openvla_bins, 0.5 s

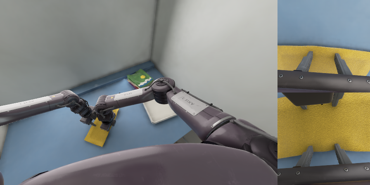R -204 233 662, -14 55 82, 30 -77 57, 55. L -308 207 679, 13 62 77, 29 -77 57, 55. Base. Camera 693, 0 -59 -80

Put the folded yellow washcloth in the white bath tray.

127 130 131 128 128 128 127 128 130 131 128 128 128 127 128 128 128
